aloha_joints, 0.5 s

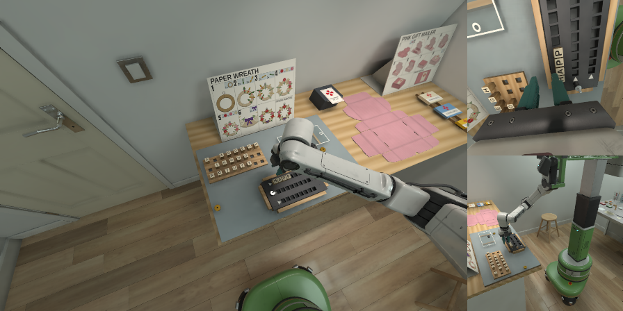R joints 83 50 -115 124 44 -96 -42, 685 -82 99, 0 -1 -100, -100 0 0, 28. Torso joints 587. Base. Head -20 61. Camera 504 172 670, 46 -17 -87, -34 -94 0
[1.443, 0.871, -2.003, 2.173, 0.767, -1.677, -0.726, 0.30, 0.587, 0.000, 0.000, 0.000, -0.351, 1.063]

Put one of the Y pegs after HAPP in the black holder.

[1.031, 0.791, -1.797, 1.963, 0.767, -1.698, -0.598, 0.30, 0.587, 0.000, 0.000, 0.000, -0.348, 1.063]
